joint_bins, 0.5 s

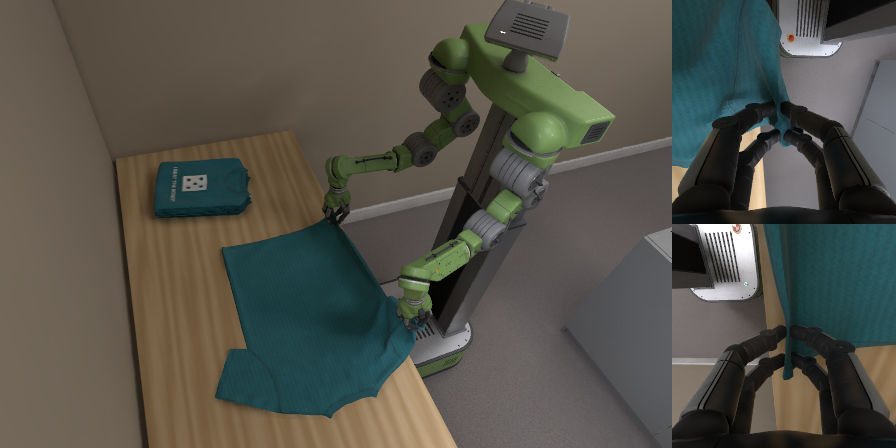R joints 0 -41 79 57 41 -120 41, 398 -198 865, -5 0 -100, 100 -1 -5, 0, tips 19 -3 147, 18 13 147, -18 12 147, -18 -3 145. L joints 18 -41 84 56 54 -146 39, 343 303 905, -24 0 -97, -97 1 24, 0, tips 19 2 147, 18 -14 147, -18 -6 148, -18 6 145. Torso joints 779. Base. Camera 925 829 2100, -31 -60 -74, -92 37 8

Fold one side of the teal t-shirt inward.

129 140 131 122 130 126 129 0 128 128 128 128 128 128 128 128 128 128 128 128 123 148 139 112 134 127 134 0 128 128 128 128 128 128 128 128 128 128 128 128 128 128 128 128
